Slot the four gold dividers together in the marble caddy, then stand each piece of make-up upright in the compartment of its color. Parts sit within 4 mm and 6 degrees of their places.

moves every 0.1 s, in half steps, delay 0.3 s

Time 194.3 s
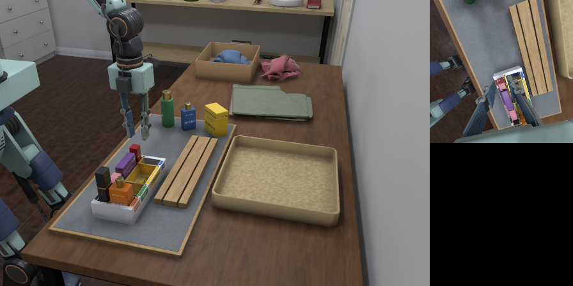C530 R454620480501600500594499466031e394488495

R557488613502542499500
R556490612500540500500e524528568
R557492613500540500500e525534570
R555496608499540498500e524538562
R549504595501536497500e523540553
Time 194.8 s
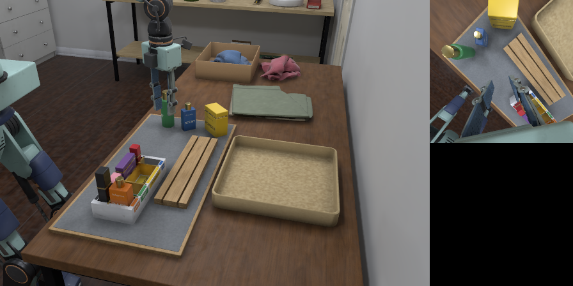C530 R469616510500600500574500433043e399492512

R540512577502528499500
R525518546502518499500
R512518523
R505510507501504497500
hold
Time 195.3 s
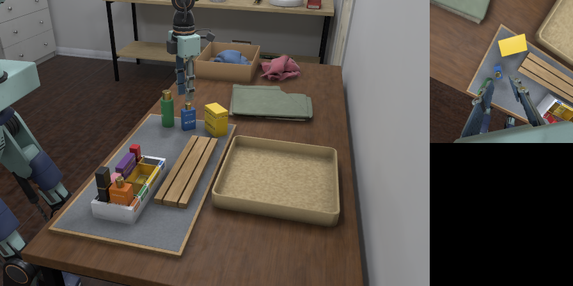C530 R482617536499600499550500413043e406502528

R500500500500500500500
hold
R500500500
R499512498
R499546498500502500500
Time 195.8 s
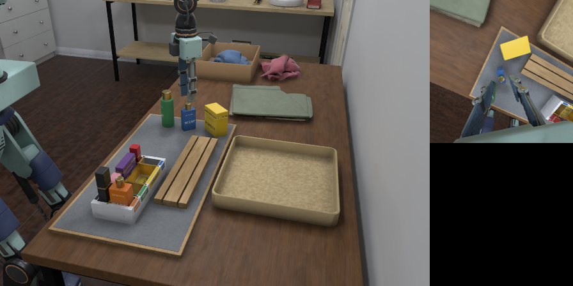C530 R483619537500600500548500412043e407505530

R498570501500504500500
R498566501
R500544500
R500526500
R500516500502500499475
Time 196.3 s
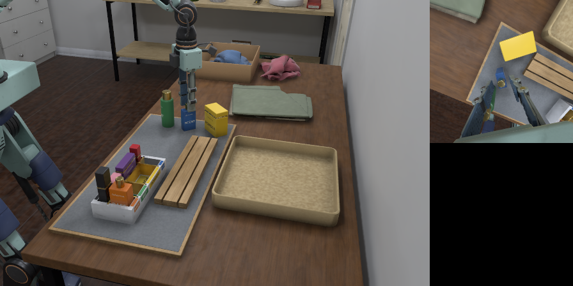C530 R483630537500600500546500411043e410509531

hold
hold
hold
hold
hold
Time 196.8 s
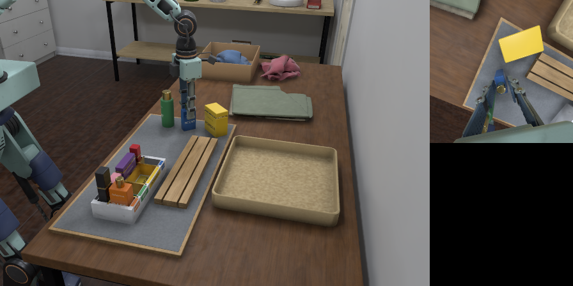C530 R483635537500600500546500411027e413512531

R499496498500500500495
R497484492500502500500
R494468477500508500500
R485454450500516500500
R476446426500522500500
R467442401500530500500
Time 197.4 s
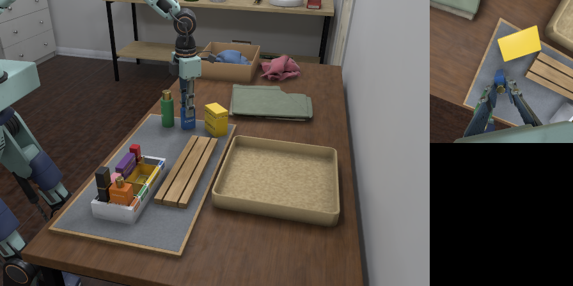C530 R482633536500600500545500411022e412511530

R464444392499534503500
R463448384499536503500e468456465
R462452386499536503500e470462468
R461458384498536501500
R462468382500538500500
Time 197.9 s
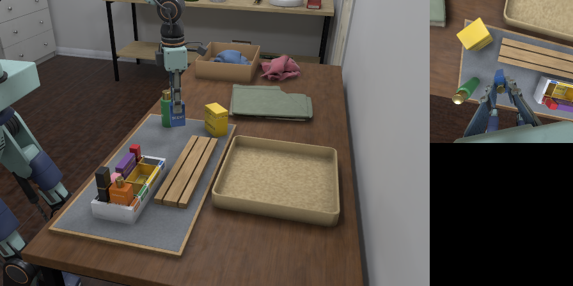C530 R475618513501600500521500402022e404498521

R461482378500538500500
R463506388499534503500
R472538414499528503500
R483556447498518501500
R493552473
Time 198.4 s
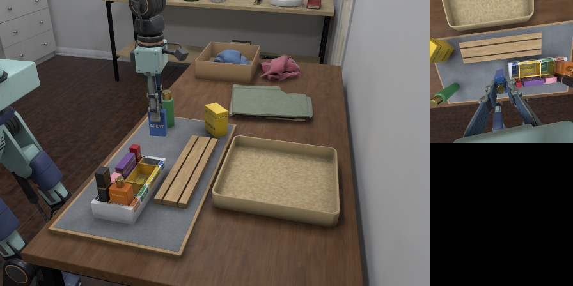C530 R464610480501600500486500401022e397490510

R497534491499502498500
R500514500
hold
hold
hold
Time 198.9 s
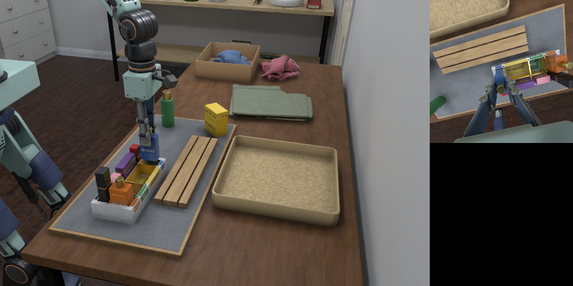C530 R460621470500600500475500403022e402494504

R498506501
R498512501
R498520501
R498524501
R501528502
R501528502
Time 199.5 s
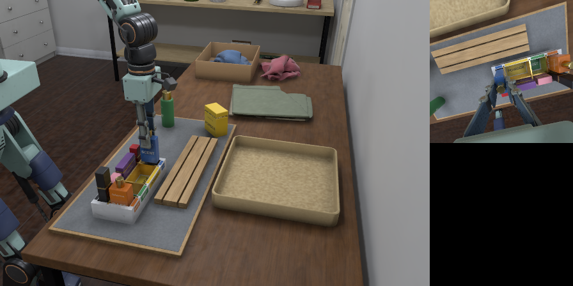C530 R460623470500600500475500403022e403495504

R500528500
R500522500
R500516500
R500512500
hold
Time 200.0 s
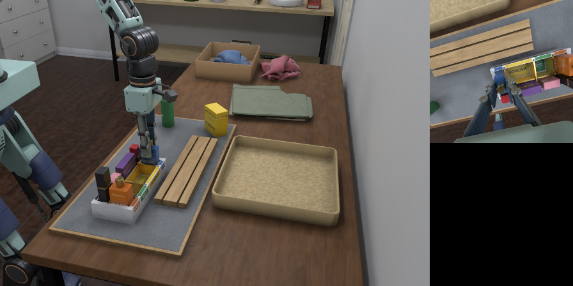C530 R460631470500600500475500403022e406498503

hold
R500502500500500500510
R500502500500500500509e503504508
hold
hold
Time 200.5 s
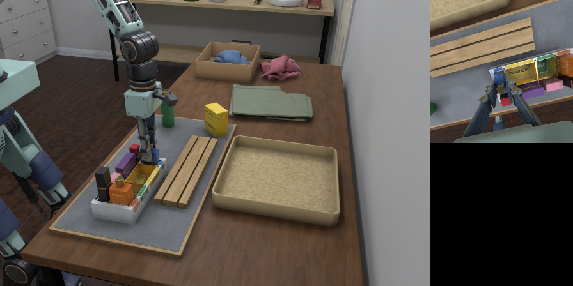C530 R460633470500600500475500403022e408500503

R500496500
R500486500
R500470500
R501446502
R505428509500504500500
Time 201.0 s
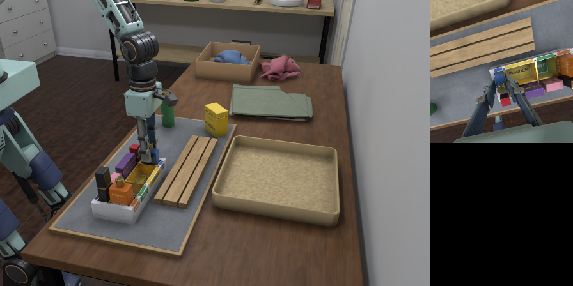C530 R460632470500600500475500403032e408500504

R529432539500516500500
R553454572501526502533
R569476594499532503500
R571492598498536501500
R571498600500536500500
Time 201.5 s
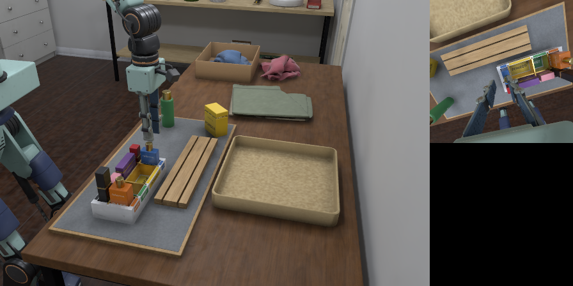C530 R464617476501600500467500406032e402494507

R572500602502536499500
R571502600502536499500
R571502600500538500500e531560553
R573504597499536498500e532566548
R571508598501536497500e534570537
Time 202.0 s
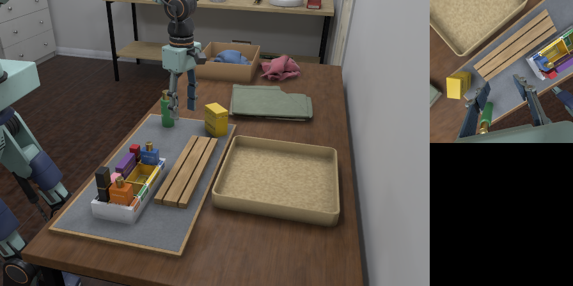C530 R484615503500600500438499421065e408502522

R562514584501532497500
R553520571501526497500
R536522547502518499500
R521520522502510499500
R508512506
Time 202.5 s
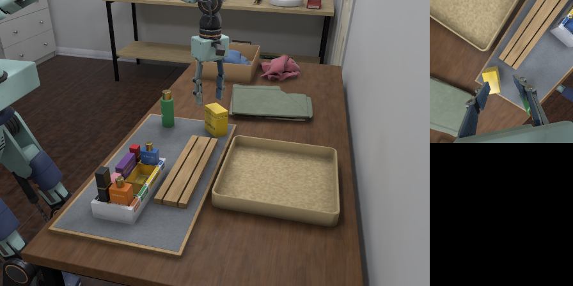C530 R502617528499600499417499444065e417521533

hold
R500500500
hold
R500504500
R501522502
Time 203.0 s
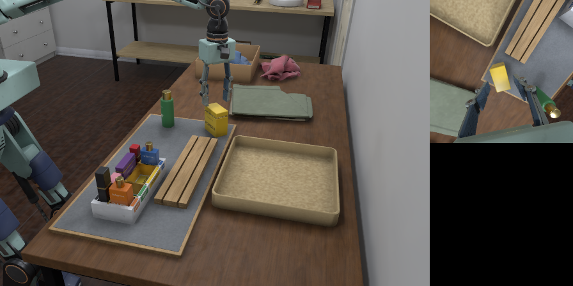C530 R506621533499600500413499450065e421530534

R501542504
R503540503499498498500
R503522501499498498476
R500508500
hold
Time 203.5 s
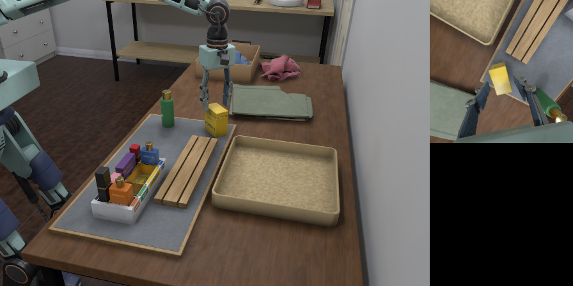C530 R506627533500600500414499450065e421532534

hold
hold
hold
R500496500
R496484495500502500495
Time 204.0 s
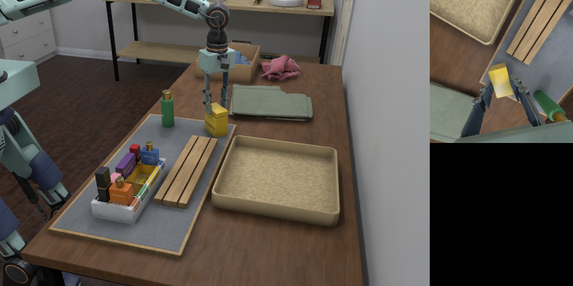C530 R506629533500600499414500449044e422533534

R491470486500504500500
R477454466500510500500
R463444443500518500500
R449442421501524502500
R438444403501528502500e462422482
R434450396501530502500e462430482
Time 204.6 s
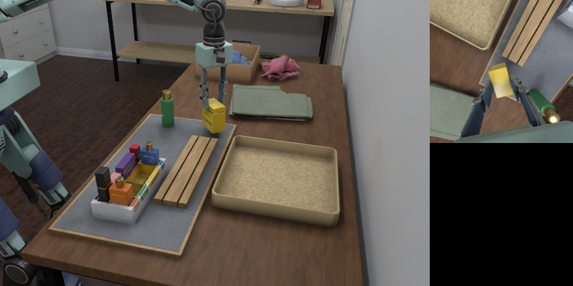C530 R503621528501600500411500454044e419527534

R434454396498530501500
R433458394498530501500
R433462394499530503500
R432462392499532503500
R432462392499532503500
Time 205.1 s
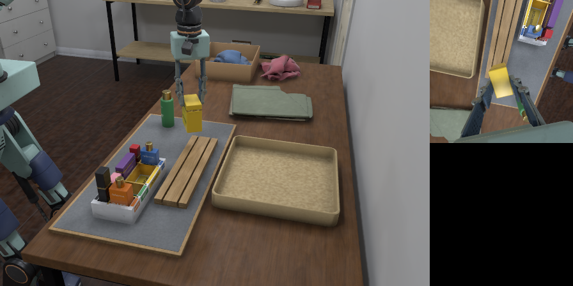C530 R486608502501600500402501479044e409506529

R432464392499532503500
R433472394501530502500
R435496396500530500500e491488467
R441528404498528501500
R462562441498518501500
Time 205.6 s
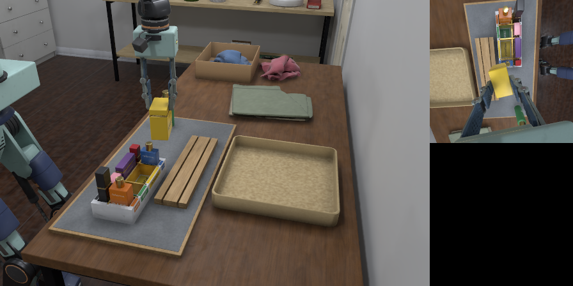C530 R467598473500600500400500509044e400494519

R485580476
R496572495
R501546502498500501500
R501520502
R500506500
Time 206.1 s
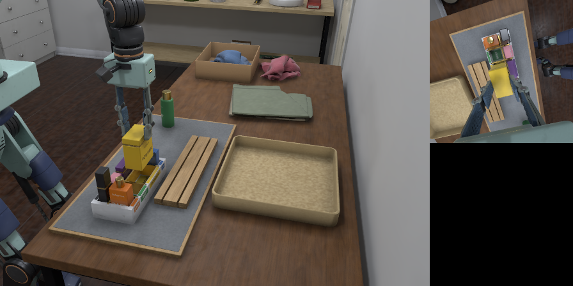C530 R457611456500600500403500525044e403495511

hold
hold
R503504501
R504512501
R503520501
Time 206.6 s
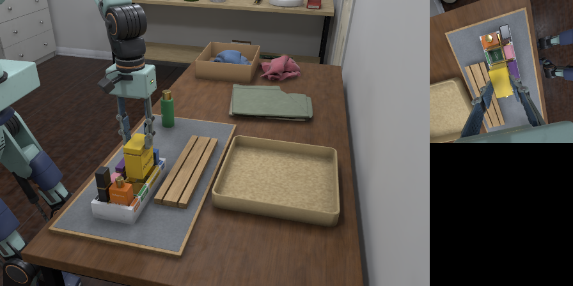C530 R457615457500600499403500525044e406498511

R501524502
R500528500
R500530500
R500526500
R500520500
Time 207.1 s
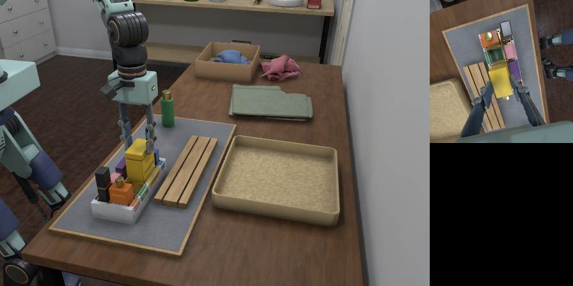C530 R457620457500600499403500525044e407500511

R500516500
R500514500
hold
hold
R500502500500500500510
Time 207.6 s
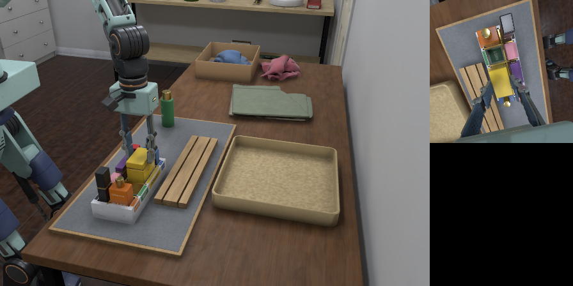C530 R457626457500600499403500525044e410503510

R500502500500500500509
hold
hold
R500496500
R500484500
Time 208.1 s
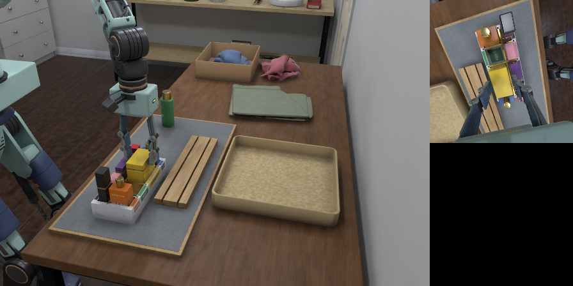C530 R457627457500600499403500525053e410503509

R499470504
R503458527500496500500
R505452556501492502500
R509454590501486502500e466470554
R510466611500484500510e463474562
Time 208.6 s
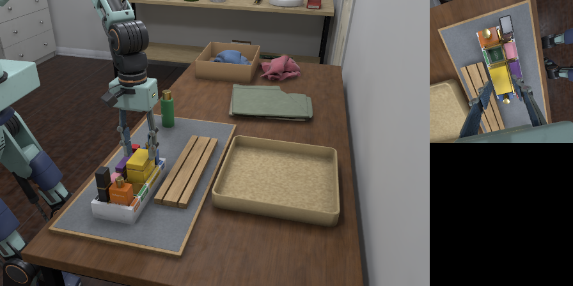C530 R457622457500600499403501525053e409501510

R512476623500482500500e462478560
R512480625501482502500e464484555
R514482624501482502500e467488552
R513486627500482500500e469494549
R511486626502482499500e472496546
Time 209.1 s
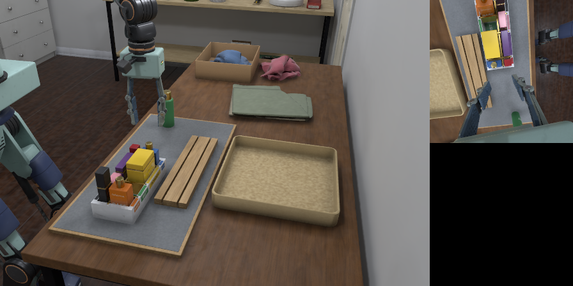C530 R460612485500600499401500511063e399494524

R511488626502482499500
R512492625502484499500
R512496625501484502500
R510502613501484502500
R510508594502486499500
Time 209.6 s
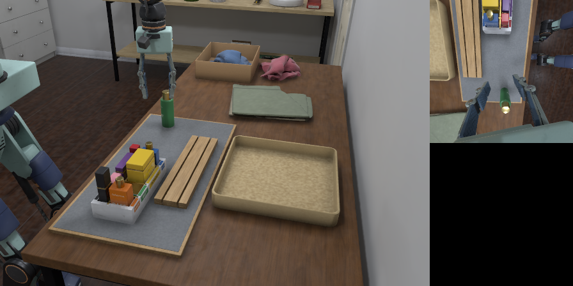C530 R463609519501600499400500495063e391492537

R507514561502490499500
R504516535
R500514513
hold
R500500500
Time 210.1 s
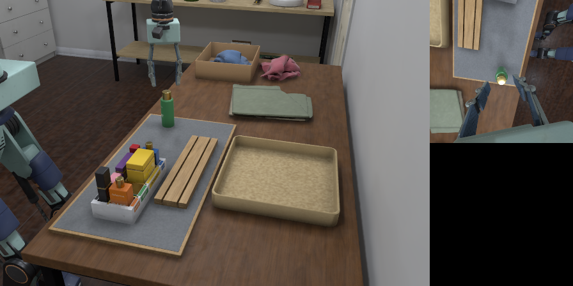C530 R466610543500600499402500483063e389496547

hold
R500506500
R500540500
R500576500
R499576498500498500500
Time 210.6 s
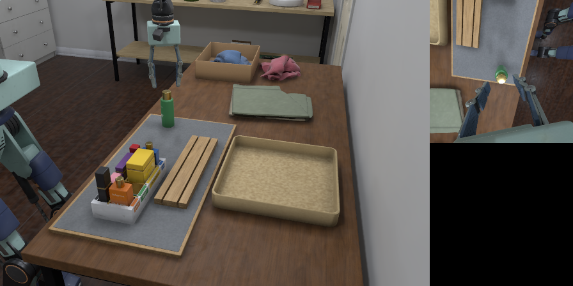C530 R466612544500600500402500483063e390497547

R500552500e517524511
R499530498
R500520500500500500475
R500510500
hold
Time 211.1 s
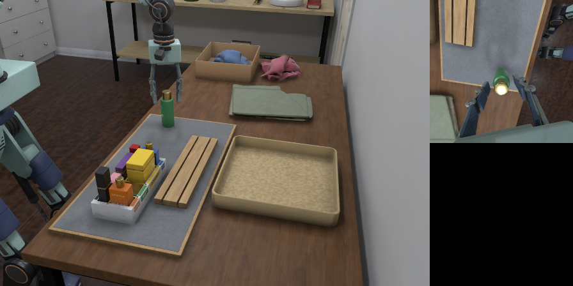C530 R466627544500600500402500482063e395503550

hold
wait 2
R500496500500500500496
R499484498
R499468490500502500500
R497450467500504500500
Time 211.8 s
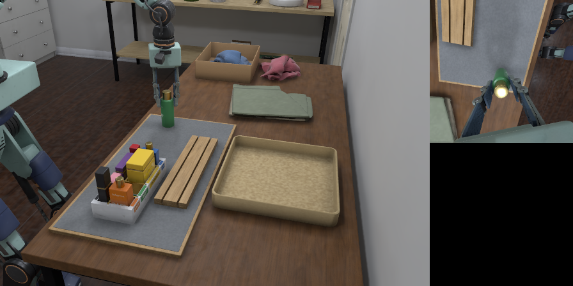C530 R466629544500600500402500482042e396505550

R494434441500508500500
R490432412502512499500
R487440392500512500500
R486450382500514500500
R486456378498514501500e495476455
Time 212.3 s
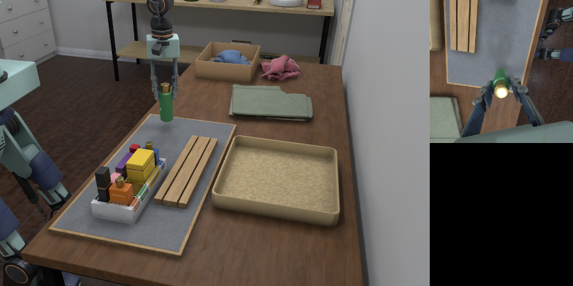C530 R465619537500600500401500485042e393499546

R486462376498516501500e500482458
R484468378498516501500e506488456
R486472376500514500500e509490454
R485474374500514500500
R485478374498516501500
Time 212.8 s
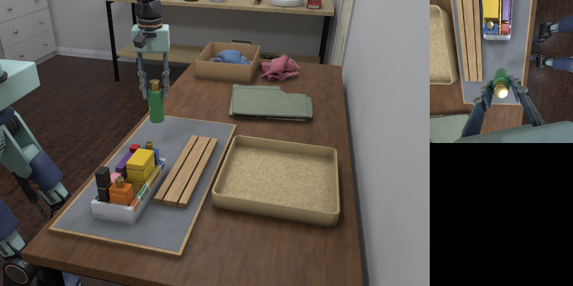C530 R461605506501600500400501498042e390490532

R486482376498516501500
R484486372498516501500
R486492369500514500500
R484508372500514500500
R486528384498514501500
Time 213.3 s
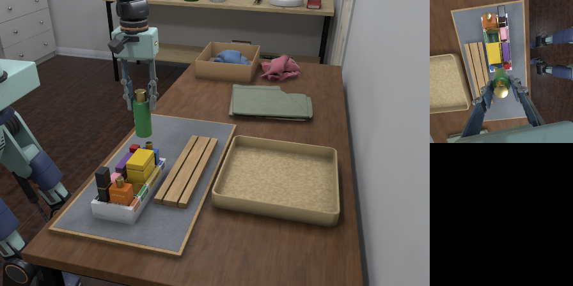C530 R457599472500600500401500513042e394488519

R490558423497510499500
R496576465e537538478
R499568490497502499500
R500544500
R501520502
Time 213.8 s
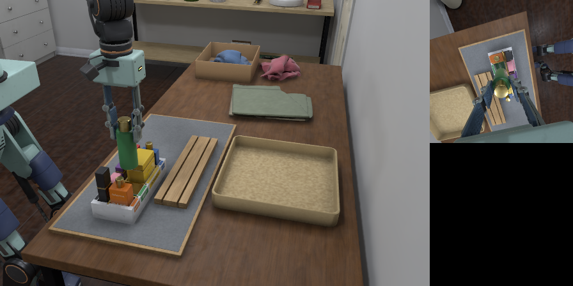C530 R453604441500600501403500525042e404495503

hold
hold
hold
R501506502
R499514503
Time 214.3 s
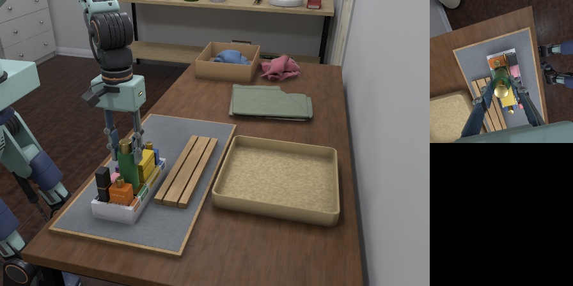C530 R453615440500600500403500526042e408500502

R499522503
R500524500
R500528500
R500530500
R500526500
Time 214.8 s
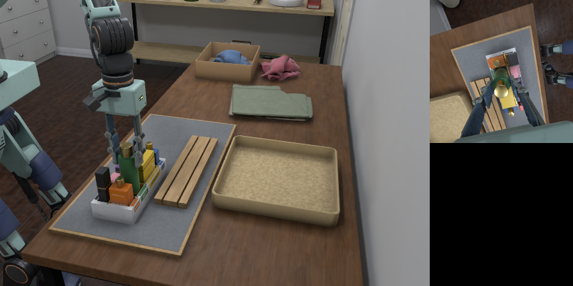C530 R453618441500600500403500526042e409501501

R500522500
R500516500
R500512500
hold
R498502501
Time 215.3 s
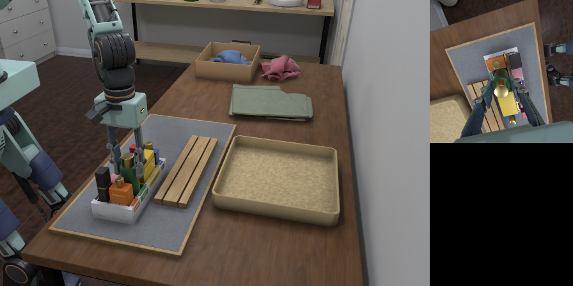C530 R453626440500600500403500526042e412505500

hold
hold
R500500500
hold
hold
hold
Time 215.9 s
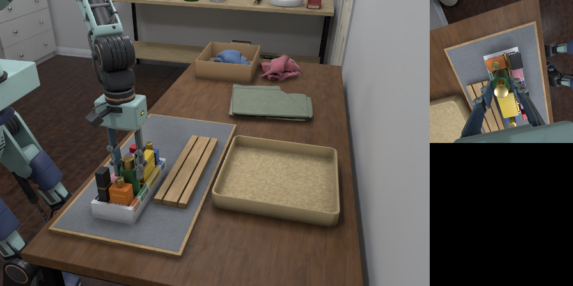C530 R453627440501600500403501526042e412505500

R500500500500500500510
R500500500500500500509
hold
hold
R500496500
R500486500
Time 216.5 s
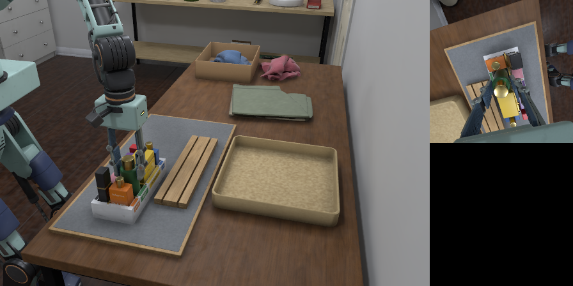C530 R453627440500600500403501526050e412505500

R498470501
R496446501
R492422501
R486402503
R482400504
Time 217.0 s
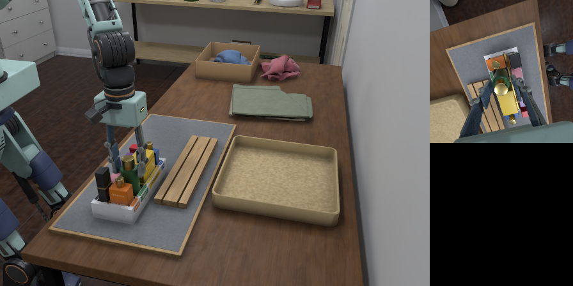C530 R453623440501600500403501526051e411504500

R484408503
R486428503501500502500
R490458501
R494480500
R498494501
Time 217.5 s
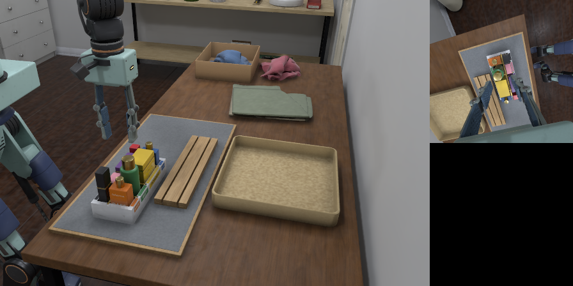C530 R449599441501600500403501526051e399492504

hold
hold
hold
hold
hold
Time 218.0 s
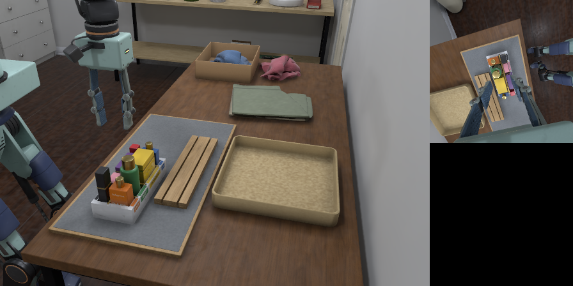C530 R448593442500600500403500526051e396489505

hold
hold
hold
hold
hold
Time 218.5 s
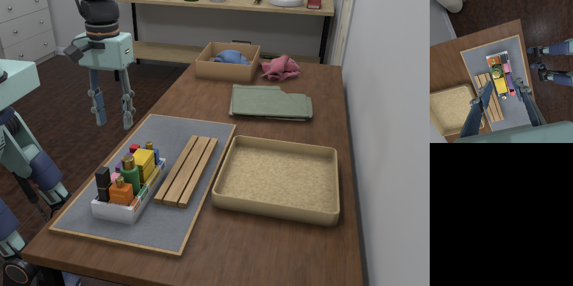C530 R448593442500600500403500526051e396489505

hold
hold
hold
hold
hold
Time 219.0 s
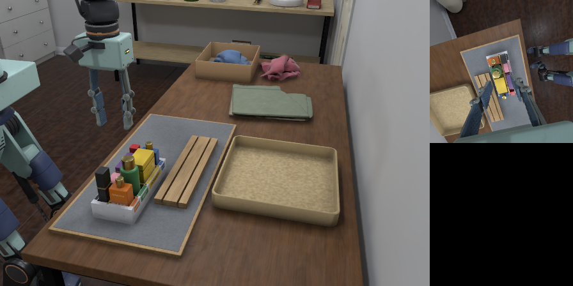C530 R448593442500600500403500526051e396489505

done
